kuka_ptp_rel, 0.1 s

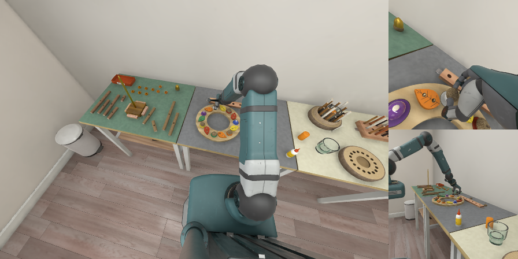R joints -5 48 99 -6 16, 679 74 40, 3 17 -98, 99 -14 1, 16, tips 17 24 107, 18 67 108, 6 44 66. Torso joints 616. Base. Camera 8 178 773, 53 4 -85, 7 -100 0

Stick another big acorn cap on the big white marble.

PTP_REL {A1 -0.01, A2 0.43, A3 -0.12, A4 -0.31, A5 0.01}
GRIP(12.3)
